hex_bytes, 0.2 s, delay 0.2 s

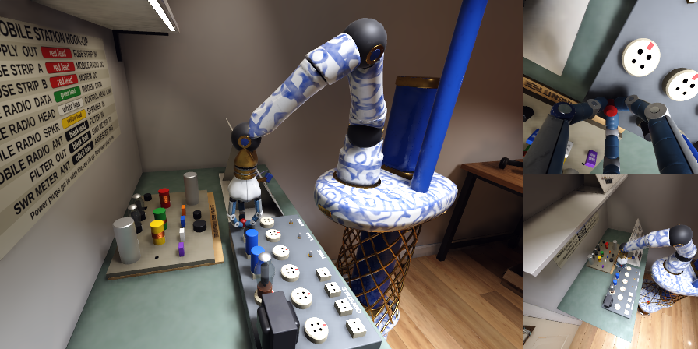R -43 425 632, -4 100 4, 24 4 -97, 10, tips 0 -14 145, 12 7 145, -10 8 145. Base. Camera 497, 1 40 92, 100 -3 0

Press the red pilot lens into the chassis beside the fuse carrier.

80580D881800800800F11800800800800800800800800800800800800
